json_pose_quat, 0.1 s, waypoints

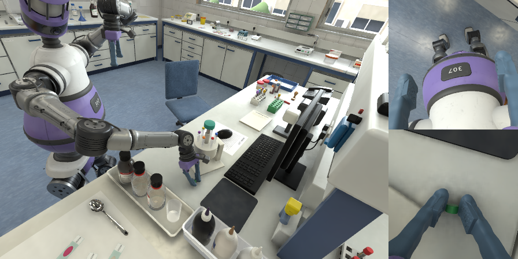R 666 -414 917, 32 -30 -90, -71 -71 -1, 14. L 307 -29 1295, 0 0 -100, 0 -100 0, 100. Camera 531 -937 1609, 15 78 -61, 99 -10 11
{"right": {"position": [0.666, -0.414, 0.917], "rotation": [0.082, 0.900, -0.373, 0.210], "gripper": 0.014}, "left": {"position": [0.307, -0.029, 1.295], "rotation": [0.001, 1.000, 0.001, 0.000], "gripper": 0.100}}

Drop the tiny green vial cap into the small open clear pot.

{"right": {"position": [0.662, -0.409, 0.952], "rotation": [0.081, 0.901, -0.373, 0.206], "gripper": 0.007}}
